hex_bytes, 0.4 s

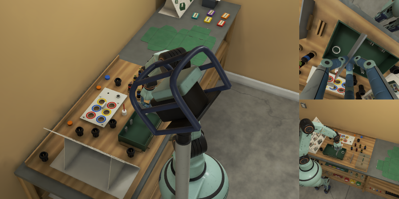R 23 1312 1201, 0 100 1, -43 1 -90, 0, tips 0 -10 147, 5 4 146, -6 4 146. Base. Camera 2313, 1 72 69, 100 -2 0

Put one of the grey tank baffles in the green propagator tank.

7BCC5E8187F87EF802F74800800800800800800800800800800800800
